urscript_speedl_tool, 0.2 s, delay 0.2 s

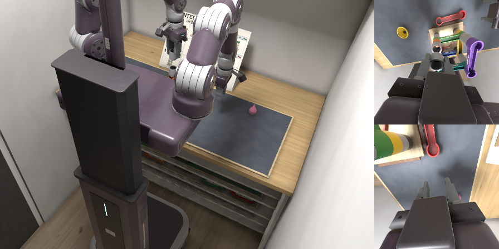R 209 993 1161, 0 100 -1, 42 1 91, 41. L -6 811 1193, 0 100 0, 65 0 -76, 33. Base. Camera 1111, 4 72 70, 100 -6 0

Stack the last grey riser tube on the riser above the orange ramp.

speedl(in_tool([0.000, 0.000, 0.000, 0.00, 0.00, 0.00]), a=5) # right
rq_move(143) # right
speedl(in_tool([-0.001, 0.000, 0.088, 0.00, 0.00, 0.00]), a=5) # left
rq_move(193) # left
set_base([0.000, 0.000, 0.00])
